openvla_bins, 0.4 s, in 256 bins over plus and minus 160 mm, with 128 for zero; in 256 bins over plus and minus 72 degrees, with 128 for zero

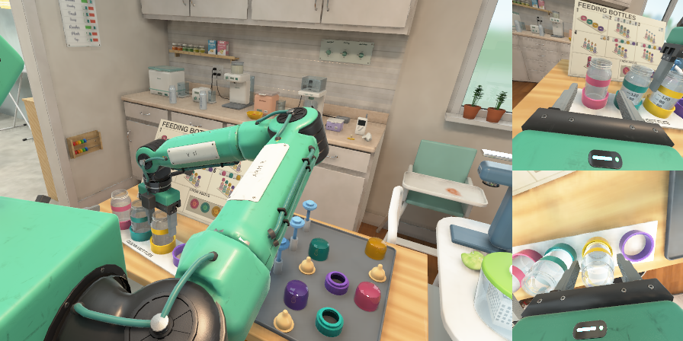R -260 152 835, -6 91 42, 83 28 -48, 72. L -443 127 881, 55 -23 80, 83 29 -48, 76. Base. Camera 585, 6 -91 -42

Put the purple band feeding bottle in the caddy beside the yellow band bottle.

135 86 110 128 128 128 168 128 128 128 128 128 128 176 128 128 128
